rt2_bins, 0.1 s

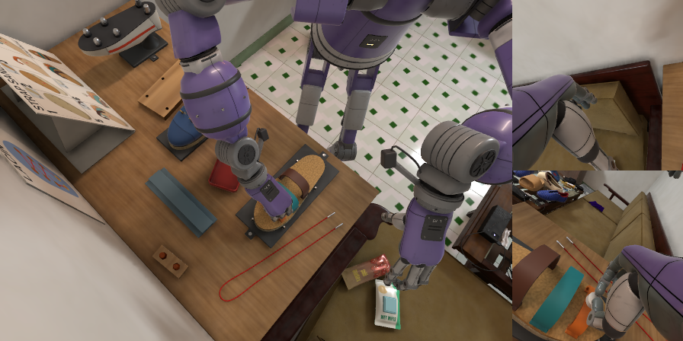R 486 -228 77, 1 2 -100, 59 81 2, 0, tips 18 35 107, 19 55 108, 6 43 74, -10 40 66. L 598 -26 260, 0 0 -100, -100 0 0, 96, tips 15 12 123, 21 -106 124, 4 -106 125, -13 -107 122. Base. Camera 701 -291 814, -39 1 -92, -8 100 5

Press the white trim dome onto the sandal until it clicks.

0 128 128 126 128 128 128 255 128 129 128 128 128 128 128 128 128 128 128 128 128 128 128 128 128 128 0 128 128 128 128 128 128 128 128 128 128 128 128 128 128 128
